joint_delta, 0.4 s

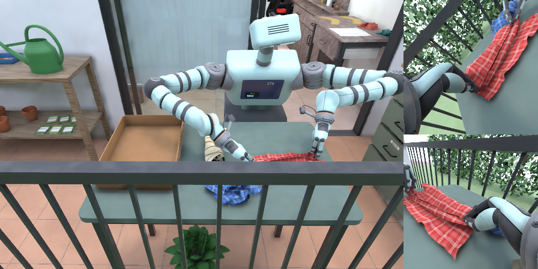R joints 99 77 -78 110 -88 26 -146, 593 -92 851, -12 61 -78, 92 37 14, 0, tips 14 43 101, 19 48 106, 5 44 105. L joints 101 81 -72 136 69 -76 101, 542 141 852, 21 -10 -97, -95 23 -23, 0, tips 9 -46 102, 17 -34 102, 2 -44 108. Torso joints 83. Base. Camera 1272 -225 1468, -81 -5 -59, -4 100 -2

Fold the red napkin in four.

R494548498566461481552500t502519488i497478489m499492495 L506506504517521503491500t507474485i497516491m503517490 B500500500
